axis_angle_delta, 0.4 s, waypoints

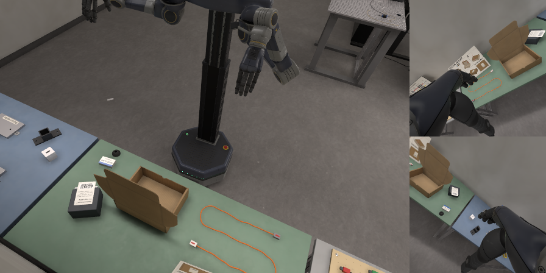R 391 -412 607, 0 0 -100, 100 0 0, 96, tips 15 -12 123, 21 106 124, 4 106 125, -13 107 122, -28 104 102. L 501 286 548, 0 0 -100, -100 0 0, 96, tips 15 12 123, 21 -106 124, 4 -106 125, -13 -107 122, -28 -104 102. Base. Camera 1326 404 1174, -62 -19 -76, -36 93 7

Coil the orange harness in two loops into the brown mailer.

right position: -0.3 -0.2 0.1; rotation: -0.30 -0.94 -0.13 0.1
left position: -0.3 -0.2 0.2; rotation: -0.34 -0.94 -0.05 0.1
base: 1.8 1.2 -0.2
